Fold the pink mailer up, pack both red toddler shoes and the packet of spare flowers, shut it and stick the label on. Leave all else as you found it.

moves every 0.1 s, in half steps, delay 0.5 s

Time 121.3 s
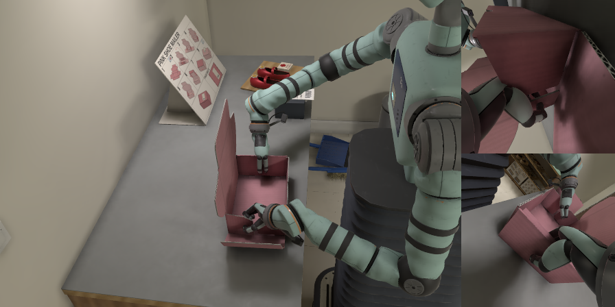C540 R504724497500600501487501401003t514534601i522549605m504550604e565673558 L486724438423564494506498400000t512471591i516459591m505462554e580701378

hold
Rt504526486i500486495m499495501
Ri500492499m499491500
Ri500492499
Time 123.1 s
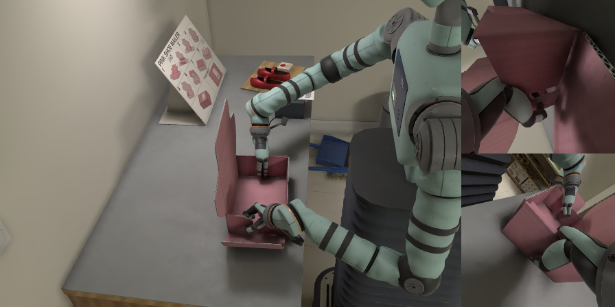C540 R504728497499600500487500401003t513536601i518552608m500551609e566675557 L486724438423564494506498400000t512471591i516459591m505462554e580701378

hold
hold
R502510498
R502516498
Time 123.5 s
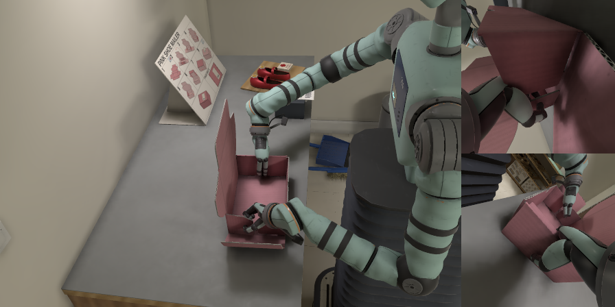C540 R504727497499600500488500401004t513536601i518552608m500552610e565674558 L486724438425565494506497400000t512471591i516459591m505462554e579701379

R502524498
R502528498
R502528498
hold
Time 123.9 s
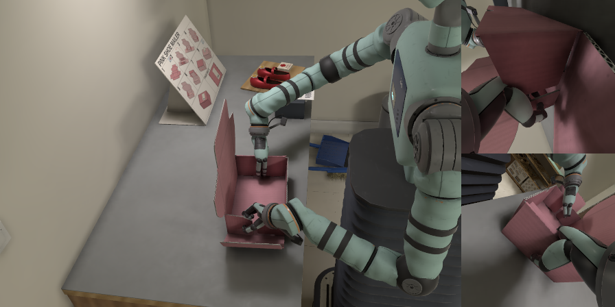C540 R504727497499600501488500401004t513536601i518552608m500552610e565674558 L486724438424564494506498400000t512471591i516459591m505462554e579701379

R502528500
hold
Rt501509497i500490497m503489495
Rt500498502i500487496m503487494 Lt503491497i501505497m500500498
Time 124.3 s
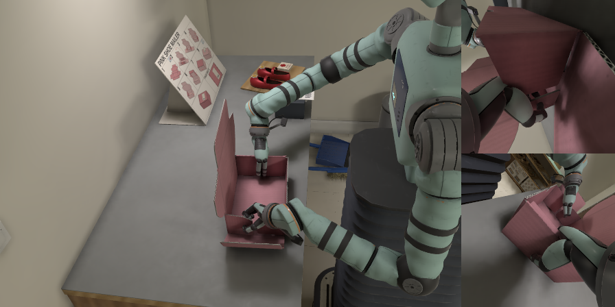C540 R504728497498600500487500401003t513535601i518551608m500551609e565675557 L486724438424564494506498400000t513471591i516459591m505462554e579701379

Rt500500502 Lt503492497i501504497
Lt503493497
Li501504498m500501499
Rm501492497 Li500503498
R504520509
hold
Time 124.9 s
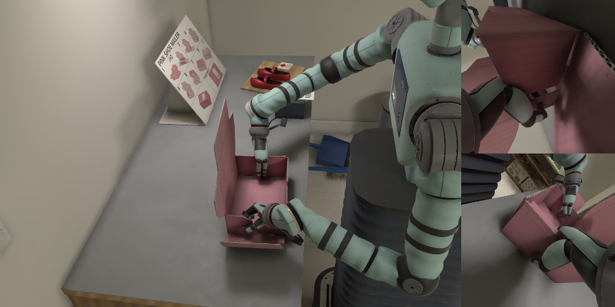C540 R504728497498600500488500401004t513533602i518549607m502550608e565675557 L486724438424564494506498400000t513471591i516459591m505462554e579701379

Lt502494497
Lm500501500
hold
Rt500505499i499494498m501494498
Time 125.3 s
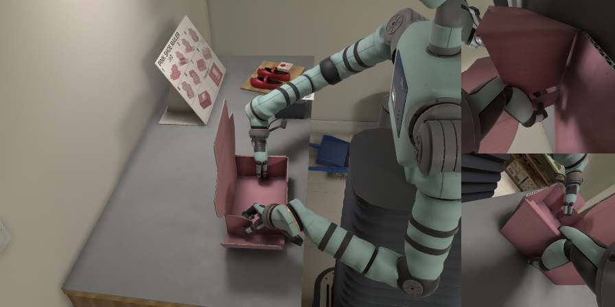C540 R503729496498600500487500401005t513529605i519546606m502546607e565675556 L486724437423564494506498400000t513471591i517459591m505461554e579701379

Rt500502499i500498499m500498499
Rt500499500i500501500m500501500
Rt500499500i500501500m500501500
Rt500498500i500502500m500502500
Rt500497500i500502500m500502500
Rt500494500i500507499m500507499
Rt500490500i499512499m500512499
Rt500490500i499512499m501515498
Rt500495500i499508500m501509499
Rt500499500m501503499
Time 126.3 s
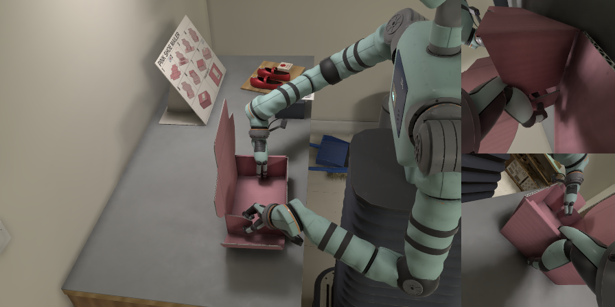C540 R503729496499600501487500401009t512527605i519548606m502548607e565675556 L486724437424564494506498400000t513472591i516458591m505461554e579701379

hold
hold
R503518507i500499500m500499500
hold
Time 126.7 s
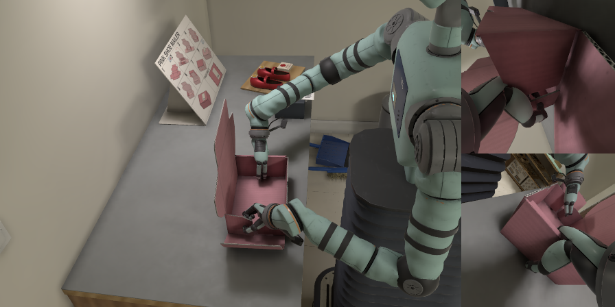C540 R504729496499600501487501401027t512519605i518558605m502558606e565675556 L486724437424564494506498400000t513472591i516458591m505461553e579701379

hold
R503514507
R503504507
R503494505
R501494504
hold
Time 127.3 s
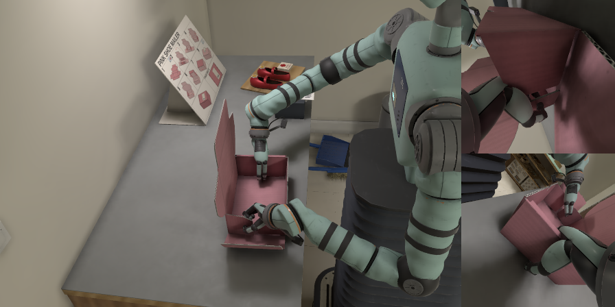C540 R504729496499600501487501401031t512518605i518560606m503561605e565675557 L486724438423564494506498400000t513472591i516458591m505462553e579701379

hold
hold
R502498500 L500500498503500486500
L500500498506500473500
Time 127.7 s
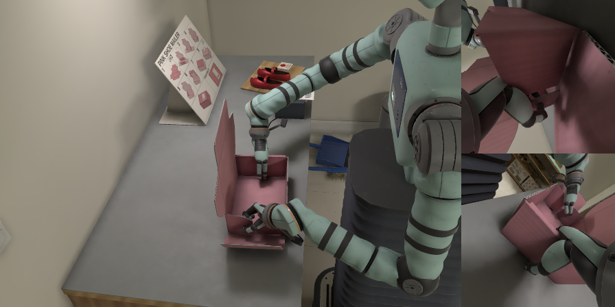C540 R504728497499600501488501401030t512518605i518560606m503561605e565675557 L486724438424564494506498400000t513472590i516459590m505462553e579701379

L498500498504500468500
L498498500505500466500t503493498i500502500m500501501
L498498500505502466500
L498498498505502466500i500501500e455490499
L498498498503504466500
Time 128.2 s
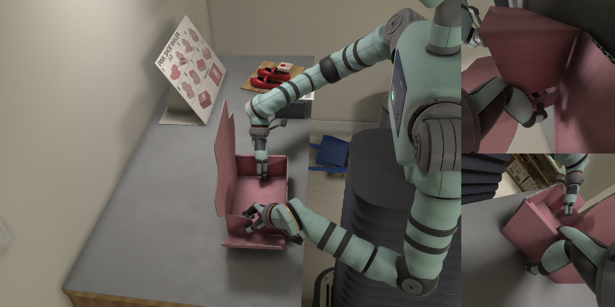C540 R504728497499600501487501401030t512518605i518560606m503561605e565675557 L486724438428570495506498400000t512472590i516459590m505461553e576700378

L498498498503508466500i500501499
L498498498501508464500
L498498500501508464500
L498500500503508466500
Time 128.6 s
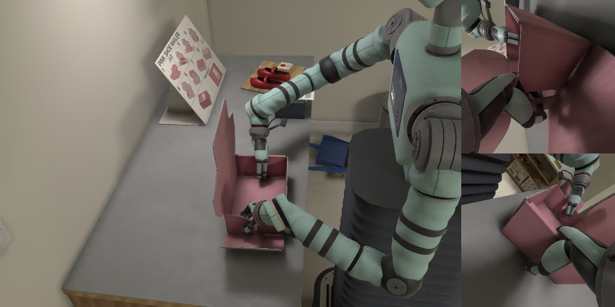C540 R504728497499600501487501401030t512518605i518560606m503561605e566675557 L486725438445583497505499400000t511472591i516460591m505461553e569699377

L498500498502506468500
L498500498502504478500
hold
L500500498501500496500
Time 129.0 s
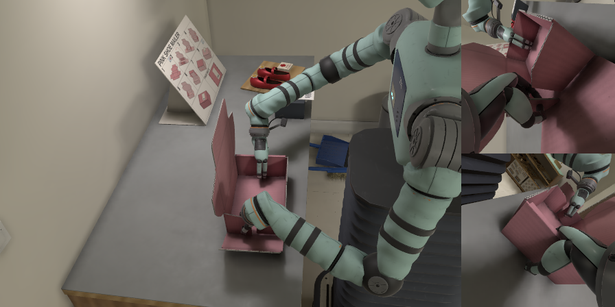C540 R504728497499600501487501401030t512518605i518560606m503561605e566675557 L487725438470595499500499400000t510473591i517461590m506461553e555695376

hold
hold
Rt500504500i500496500m500497500 Lt505492497m500501500
Rt500506500i500494500m500495500 Lt505494497i499497500m500501501
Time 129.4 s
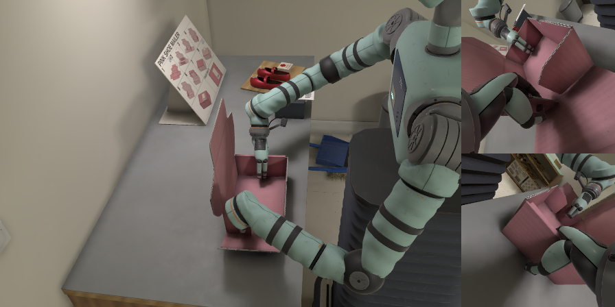C540 R504728497499600501487500401030t512518605i518560606m503561605e566675557 L487725438487599501495500400001t510474592i517461590m506460553e549692376

Ri500494500 Lt505498498i499490501m500502504
Rt500505500i500494500m500495500 L500498498t505501499i498486502m499503506
R502498500498502500500t500505500i500494500m500495500 L504480499t504501499m499503507e498500502
Rt500505500i500493500m500495500 L507462497t504501499m499503506
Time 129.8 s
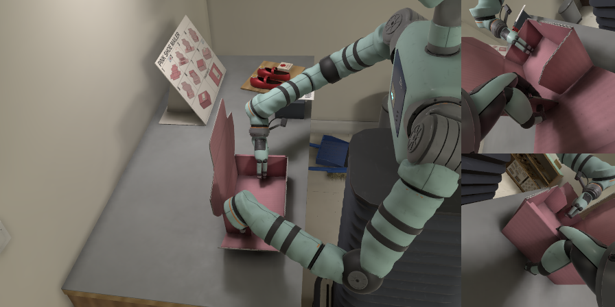C540 R504728497499600501487500401030t512518605i518560606m503561605e566675557 L487725438487599500495499400000t510474592i517461590m506460553e549692376

Rt500505500i500493500m500495500 L507452495m500502505
R504498499500500500500t500505500i500499499m500495500 L507450493t503498498m500502504
Rt500505500i500499499m500499500 L507452495t503497497m500503504
R502500500t500501500i500497499m500499500 L507454497t503496496
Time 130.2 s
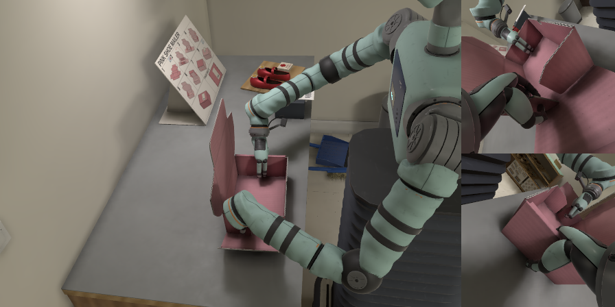C540 R504728497499600500487500401018t513524605i518553606m503555605e566675557 L487724438487599500495499400007t512475592i515451591m505460556e549691376

R502502500500502498500t501505498i499489497m500496498 L505468497t503494495m500504503
Rt501510496i499484495m500492497 Lt503493494m500504504
R504510503t502515494i499482494m500490496 Lt503492493m500505504
R504516503t501512495i499484494 Lt503491493
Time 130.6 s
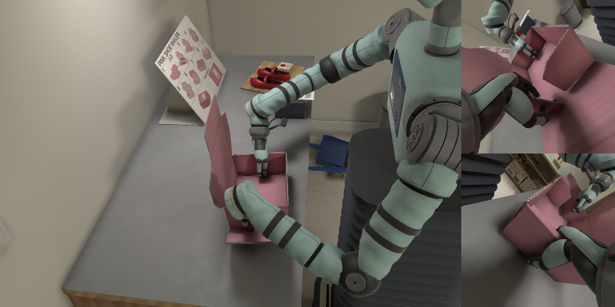C540 R504728497500600499487499401008t513530605i518551606m503551606e566675558 L488714437487599500495499400013t514479593i515446592m505460562e546689373

R503516505 Lt503490493m500506502
Rt501511496 Lt504489492m500507501
Lt504488491m500507500
Lm500507499
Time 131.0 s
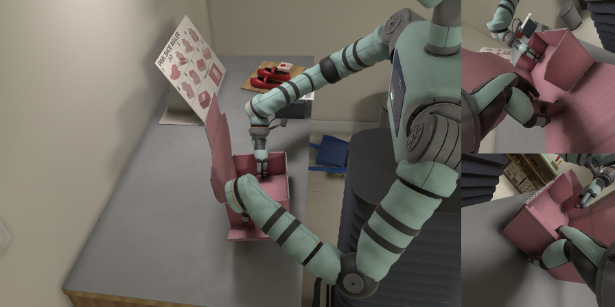C540 R504728496500600498486498401006t513533604i518550606m503552606e566675558 L489711437487599500495499400014t514480593i515446592m505460565e545688371

Lt502495498m500503496
Lt502498502i499496505m500504499
Lt503507509i499485512m499500515
Lt502519512i501473513m498482533
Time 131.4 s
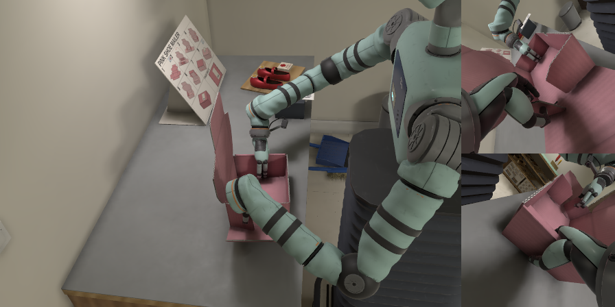C540 R504729496500600497486497401005t512533603i517549606m503551605e567676557 L489711436487599499494499400014t513480593i515446592m505460567e545688371

Lt499526508i503472507m499460536
Lt499524503i501480501m501451525
Lt498514499i502491499m499464509
Lt499507499i502496499m500481501
hold
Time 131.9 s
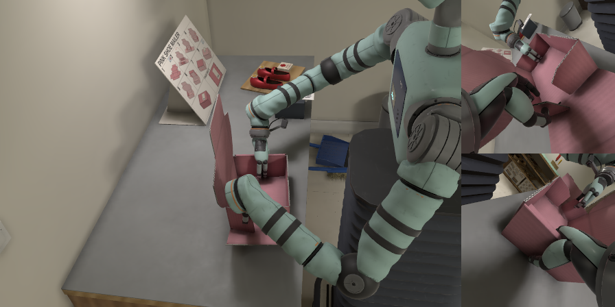C540 R504729496500600498486498401005t512532604i517548606m503550605e566676557 L489710436488599500495500400021t515483598i514437601m504463574e545688371

L504492503500498498500t500497501i501505501m500502499
L517460506504494493500t500491501i500509500m500510499e493492493
L530428502507490487500t500486501i500509500m500511500e488482477
L530432484507488485500m500506500e495478464
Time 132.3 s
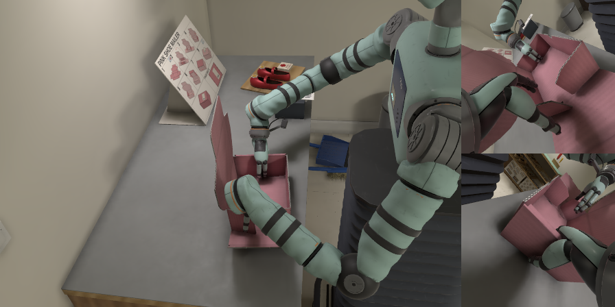C540 R504729496500600499486499401005t512531604i517548606m503549605e566675557 L489710436488599501495500400081t513509604i517411604m504413606e545688371

L521452459508490489500t500497499i500501499m500506500
L509476435507494493500t499500500m500501500
L499498414505494497500t500493500i500505500m500505500e537492448
L495506405508494500500t500498500i500502500m500502500e546498454
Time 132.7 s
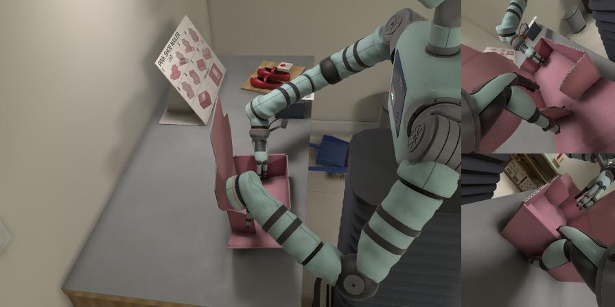C540 R504729496500600500486500401005t512531604i517548606m503549605e566675557 L491705437492600503499503400073t513505605i517420607m504417605e544687370

L495506405510494500500t500494500i500503500e549498459
L493504405512494500500t500502500i500499500e546496464
L492506407516494501500e544496472
L494522419522494502500e543508490
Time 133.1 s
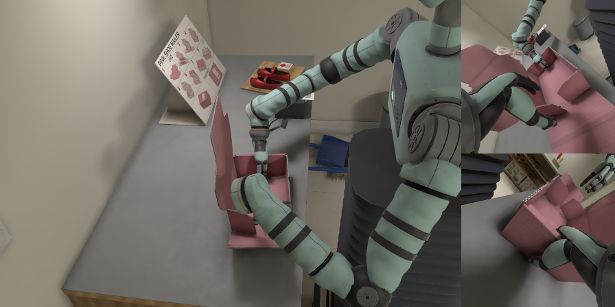C540 R504729496500600500486500401005t512531604i517548606m503549605e566675557 L495697422498600508507509401061t513497605i517424605m504423605e549683358

L495534436524494505500e538518504
L499522465514496503500e521514506
L500506492e505504503
hold
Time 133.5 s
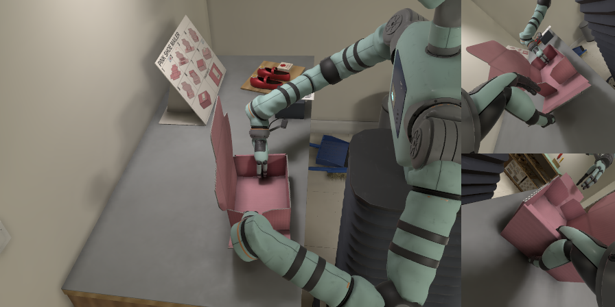C540 R504729496500600500486500401005t512531604i517548606m503549605e566675557 L493698404497598518511518402055t513494605i517426605m504425605e557682351

hold
L502496502500500500500
hold
R503508505502500500500 L505488507492498498500
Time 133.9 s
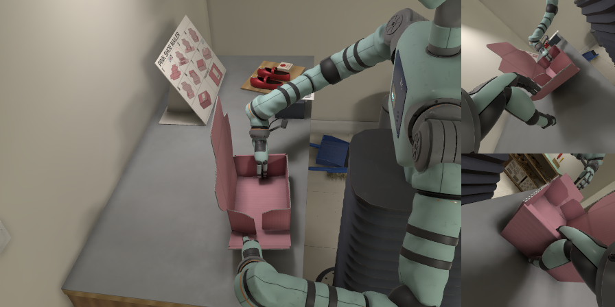C540 R504729496500600500486500401005t512531604i517548606m503549605e566675557 L492703392494595531514532406057t513496605i517426605m504425605e565685351

R501508504504502499500 L509474514478496498500
R501508504504504499500 L505470534470498496500
R503508505504506499500 L497480563470508496500
R501508504506506499500 L490492580470514496500
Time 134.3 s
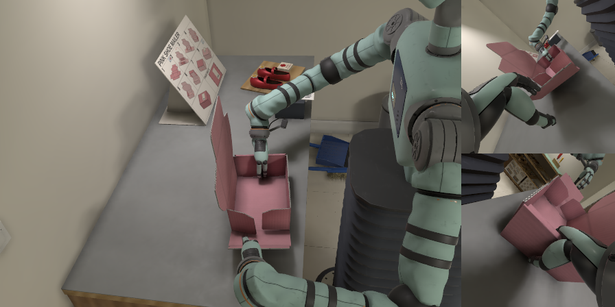C540 R504729496500600500486500401005t512531604i517548606m503549605e566675557 L492703392494595531514532406057t513496605i517426605m504425605e565684350

R502508502506504499500 L486500577470514498500e427486528
R502508502504504499500 L486510567470514498500e433490537
R501508504504504499500 L487520554470514498500e439490539
R503508505504504499500 L490516537476510499500
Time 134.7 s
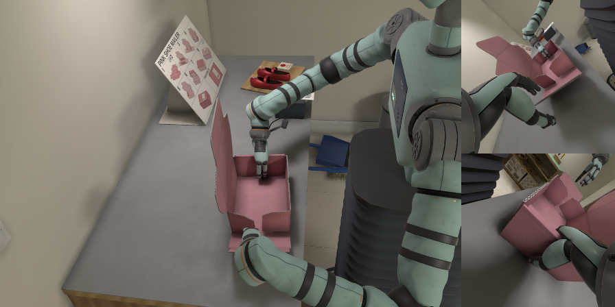C540 R504729496501600503483503402005t512531604i517547606m503549605e565675557 L493699399497599512513512402057t513496605i517426605m504425605e559680348

L496506518
L499498504
hold
hold
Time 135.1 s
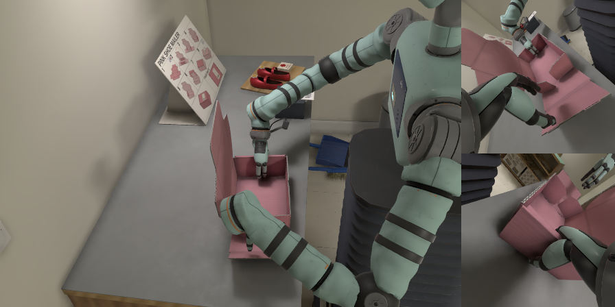C540 R504729496501600507480507402005t512531604i517547605m503549605e565674557 L490701412499600491504491401057t513496605i517426605m504425605e547677353

hold
hold
L503496505
hold
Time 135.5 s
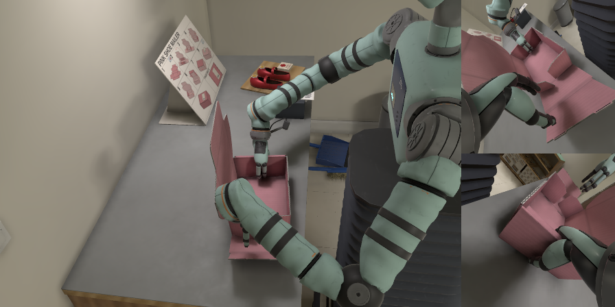C540 R504729496501600508479508403005t512531604i517547605m503549605e565674557 L489703415499599483501483401057t513496605i517426605m504425605e541676357

hold
hold
L503522513500504500500
L505548527500506500500
L505550536
